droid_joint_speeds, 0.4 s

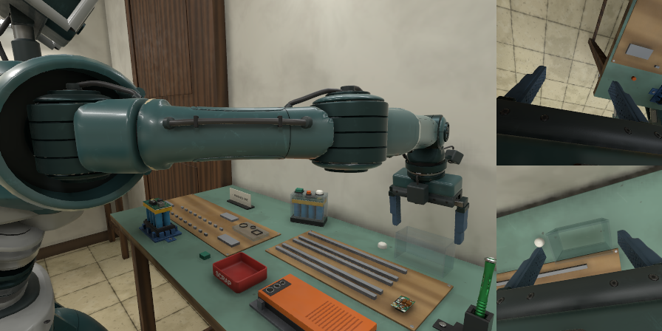R joints 89 43 -95 51 -89 73 -169, 634 -401 81, 21 -1 -98, -3 -100 0, 110. L joints 83 94 -75 108 -87 98 -166, 339 491 153, 0 1 -100, 1 -100 -1, 96. Torso joints 345. Base. Camera -14 -620 347, 61 76 -21, 78 -63 -3

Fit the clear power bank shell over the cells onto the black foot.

[-0.10, -0.02, 0.00, -0.04, -0.01, -0.09, -0.02, 0.00, 0.00, 0.00, 0.00, 0.00, 0.00, 0.00, 0.00, 0.13, 0.000, 0.000, 0.000, 0.000]
